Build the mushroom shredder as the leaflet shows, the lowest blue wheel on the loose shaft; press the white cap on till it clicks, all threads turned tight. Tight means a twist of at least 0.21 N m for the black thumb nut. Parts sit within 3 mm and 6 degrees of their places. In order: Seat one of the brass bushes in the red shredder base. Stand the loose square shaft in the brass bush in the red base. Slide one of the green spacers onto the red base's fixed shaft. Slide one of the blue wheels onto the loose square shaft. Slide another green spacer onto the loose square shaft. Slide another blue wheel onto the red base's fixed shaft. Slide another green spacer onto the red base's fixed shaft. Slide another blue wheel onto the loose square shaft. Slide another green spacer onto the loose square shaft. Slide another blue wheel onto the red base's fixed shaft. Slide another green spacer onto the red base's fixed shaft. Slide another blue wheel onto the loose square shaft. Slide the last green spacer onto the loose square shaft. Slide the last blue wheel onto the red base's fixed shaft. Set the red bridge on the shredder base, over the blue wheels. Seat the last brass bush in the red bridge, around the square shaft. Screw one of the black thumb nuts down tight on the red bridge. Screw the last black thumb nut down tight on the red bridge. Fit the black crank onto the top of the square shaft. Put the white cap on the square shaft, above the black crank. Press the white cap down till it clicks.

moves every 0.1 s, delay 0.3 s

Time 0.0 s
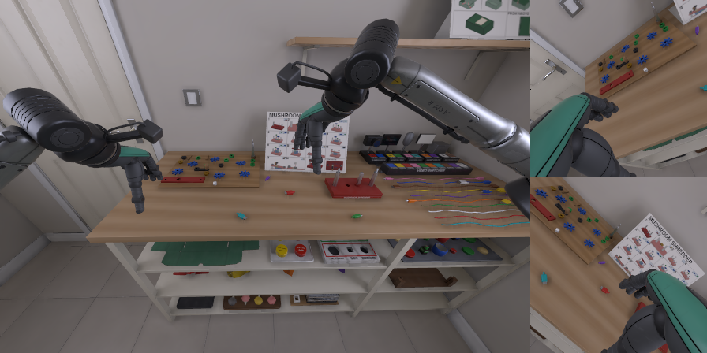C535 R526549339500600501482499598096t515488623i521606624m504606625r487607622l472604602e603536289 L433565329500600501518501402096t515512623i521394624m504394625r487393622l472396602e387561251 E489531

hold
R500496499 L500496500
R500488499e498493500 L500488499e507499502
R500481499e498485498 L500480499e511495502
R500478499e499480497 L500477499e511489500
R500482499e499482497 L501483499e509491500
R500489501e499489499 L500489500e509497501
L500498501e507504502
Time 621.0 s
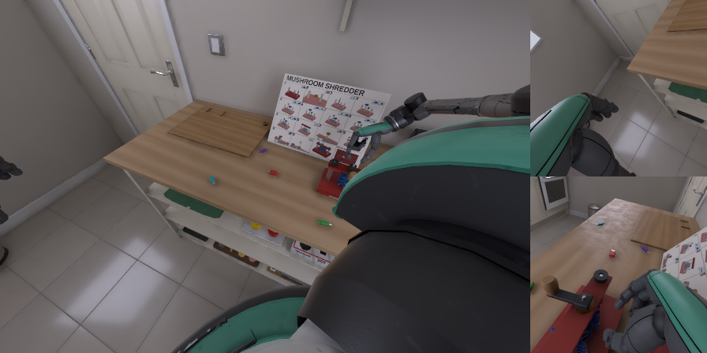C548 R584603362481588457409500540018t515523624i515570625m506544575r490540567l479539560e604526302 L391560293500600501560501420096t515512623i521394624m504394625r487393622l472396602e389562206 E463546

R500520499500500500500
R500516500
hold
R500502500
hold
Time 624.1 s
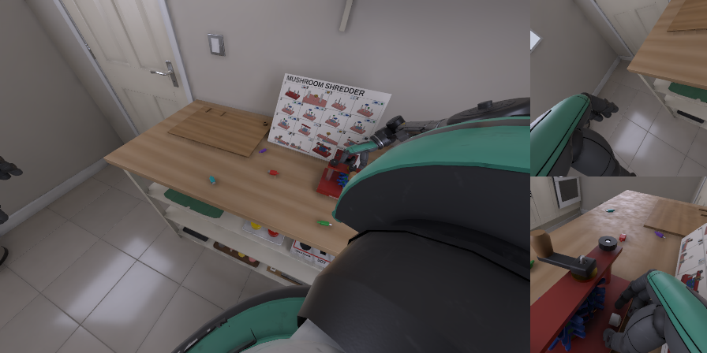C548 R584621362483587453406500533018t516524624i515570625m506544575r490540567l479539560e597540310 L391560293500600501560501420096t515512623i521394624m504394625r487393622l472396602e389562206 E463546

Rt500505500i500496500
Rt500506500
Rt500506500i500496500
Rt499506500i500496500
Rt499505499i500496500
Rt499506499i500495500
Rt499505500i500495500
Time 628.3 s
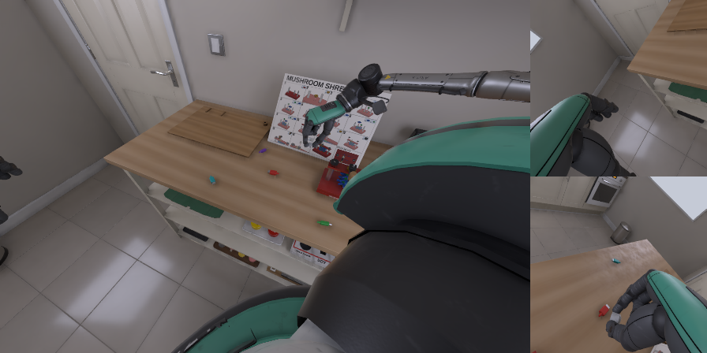C548 R538586361490599498401490491002t516535624i515561625m507544566r490542558l478541553e606519297 L391559293500600501560501420096t515512623i521394624m504394625r487393622l472396602e389562206 E463546

R455500498510489499500t501512496i502488496
R457502497510489500500
R462505497510490501500t501511497
R467507498510490502500
R474510498510491504500
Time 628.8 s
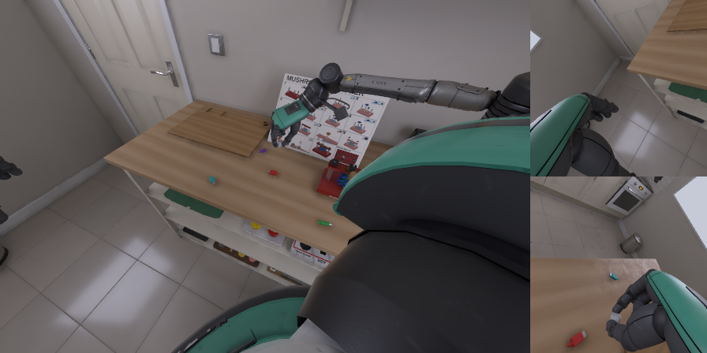C548 R513587361490598515405495469002t516535623i516560625m507545563r490543556l478542551e601529307 L391559293500600501560501420096t515512623i521394624m504394625r487393622l472396602e389562206 E463546

R481514499510492505500
R486517499509493506500
R489517499508494507500
R490517499508494507500
R490518499508494506500
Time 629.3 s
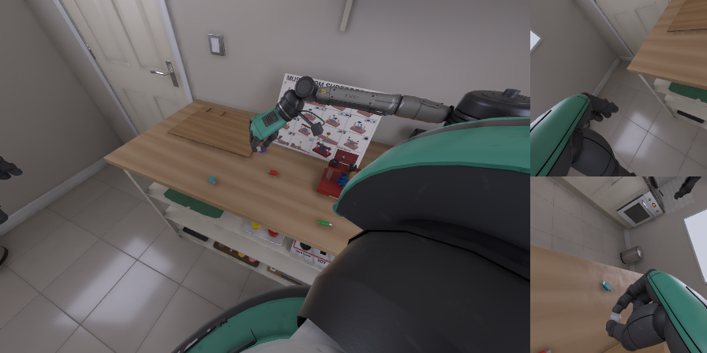C548 R498592361480593531412497452002t516535624i516560625m507545563r490543556l478542551e595538313 L391560293500600501560501420096t515512623i521394624m504394625r487393622l472396602e389562206 E463546

R489517499508494506500
R490517499509494506500
R490518499509494506500
R490518499509495506500
R490517499509495506500
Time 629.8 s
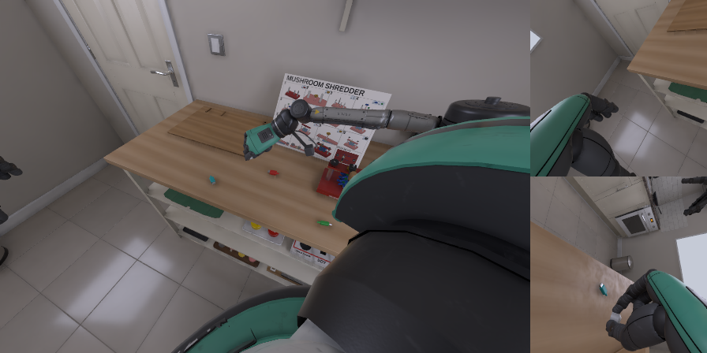C548 R491601360465584541419495441002t516535624i516560625m507545563r490543556l478542551e594541314 L391560293500600501560501420096t515512623i521394624m504394625r487393622l472396602e389562206 E463546

R490518499509495505500
R489518499509495505500e494512502
R490518499509495506500e494511502
R492520500509496506500e496514499
R495522499508497505500
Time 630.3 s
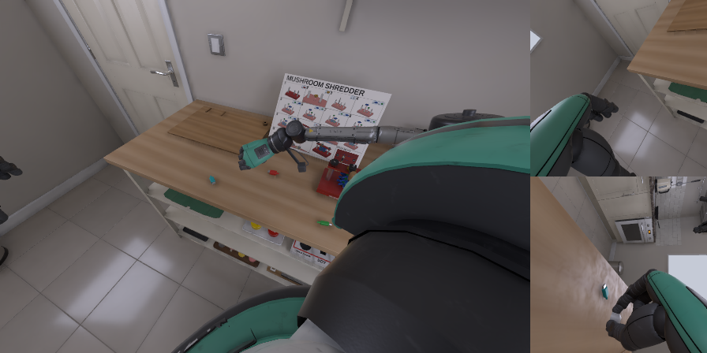C548 R485611360452572550426498433002t516535624i516560625m507545563r490543556l478542551e592547314 L391559293500600501560501420096t515512623i521394624m504394625r487393622l472396602e389562206 E463546

R499522499506499504500
R501517500504500504500
R500508499502500502500
R500502500
hold
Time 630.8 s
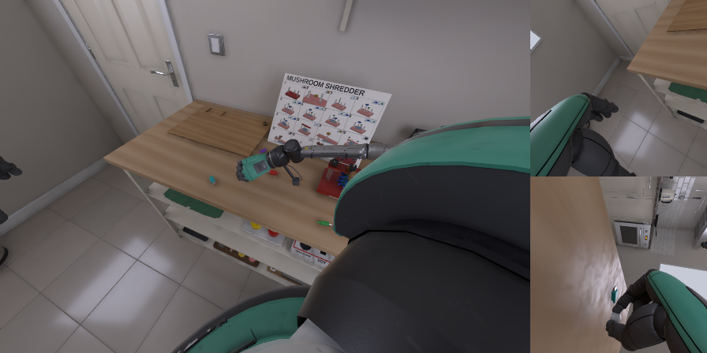C548 R482621360443560556430500429002t516535624i516560625m507545563r490543556l478542551e589555313 L391559293500600501560501420096t515512623i521394624m504394625r487393622l472396602e389562206 E463546

hold
R500500500
R500502500
R500504499
R500505499
R500505500
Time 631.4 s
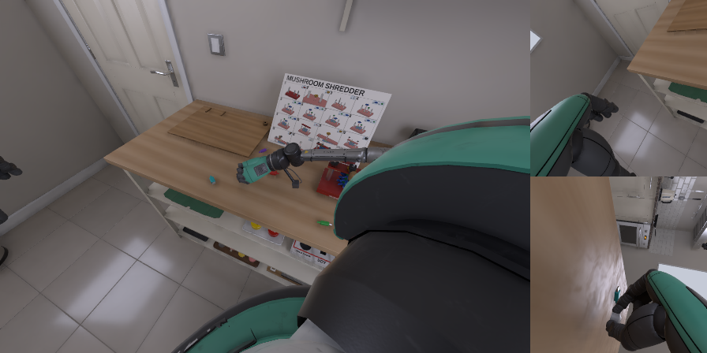C548 R482623360443559557430500429002t516535624i516560625m507545563r490543556l478542551e589557313 L391559293500600501560501420096t515512623i521394624m504394625r487393622l472396602e389562206 E463546

R500506500
R500506500
R500505500
R500505500
R500505499500500501500
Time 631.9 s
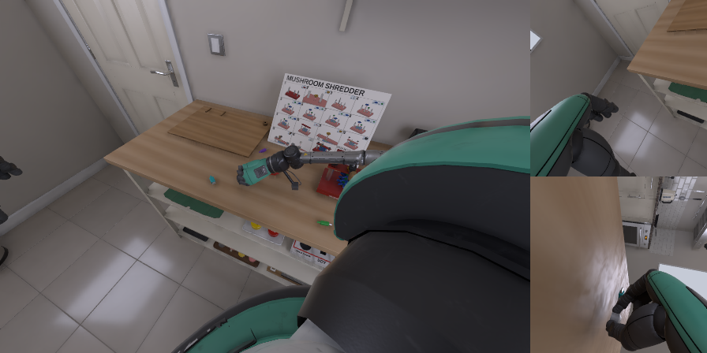C548 R482625360443559557430500429002t516535624i516560625m507545563r490543556l478542551e588558313 L391559293500600501560501420096t515512623i521394624m504394625r487393622l472396602e389562206 E463546

R500505499
R500500500t500509497i501490497
Rt502511497i502489497
Ri502489496
hold
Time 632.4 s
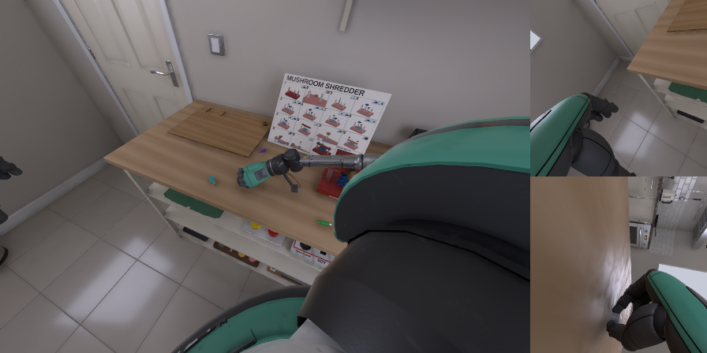C548 R482628360442558557430500429002t515535624i516560625m507545563r490543556l478542551e588561312 L391559293500600501560501420096t515512623i521394624m504394625r487393622l472396602e389562206 E463546

hold
hold
Rt501510497i501490497
Rt501505499i501495499
Rt500499500i501500500
